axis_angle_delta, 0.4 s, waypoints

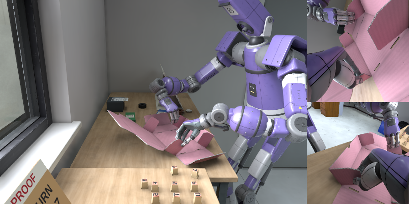R 419 -146 66, -28 -3 -96, -13 99 0, 0, tips 15 41 123, 19 52 123, 5 53 125, -12 54 123. L 504 121 69, 59 7 -81, -12 99 0, 0, tips 14 -38 124, 17 -50 123, 4 -52 125, -13 -51 122. Base. Camera 945 968 569, -32 -90 -31, -95 33 2

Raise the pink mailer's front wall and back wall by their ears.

right position: 2.4 0.3 -2.2; rotation: 0.09 -0.99 -0.10 6.3; thumb: 0.3 2.7 -1.3; index: 0.0 -1.1 -0.5; middle: 0.0 -1.0 -0.5; ring: 0.1 -1.0 -0.5
left position: -2.5 -0.3 -2.1; rotation: 0.16 -0.99 0.03 9.5; gripper: 0.0; thumb: 0.6 -3.1 -1.6; index: 0.2 1.4 -0.7; middle: 0.1 0.9 -0.5; ring: 0.1 0.6 -0.3
base: 0.0 0.0 0.0
